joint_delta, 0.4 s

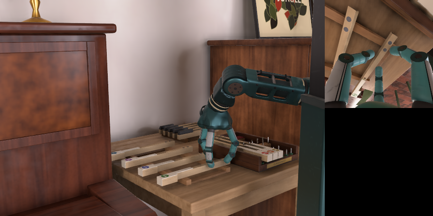R joints -85 -13 114 -32 -76 -127, 160 258 40, 0 1 -100, -84 -54 0, 44, tips 0 -20 153, 31 18 153, -30 18 152. Torso joints 761. Base. Camera -845 481 371, 98 -7 -17, -8 -100 -2

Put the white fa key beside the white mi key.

R500499486497514509499t500500499i500500500m500500500 B500500500
